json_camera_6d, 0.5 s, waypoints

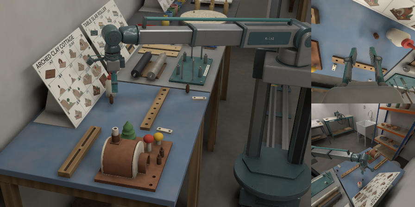R -171 -71 1741, 1 86 51, -13 -51 85, 35. Base. Camera 942, 0 -86 -51
{"arm": {"position": [-0.171, -0.071, 1.741], "rotation": [-0.992, 0.069, -0.106, -0.127, -0.505, 0.854], "gripper": 0.035}, "base": [0.000, 0.000, 0.000]}

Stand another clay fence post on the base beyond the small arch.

{"arm": {"position": [-0.194, -0.066, 1.802], "rotation": [-0.997, 0.044, -0.066, -0.079, -0.507, 0.858], "gripper": 0.035}, "base": [0.000, 0.000, 0.000]}
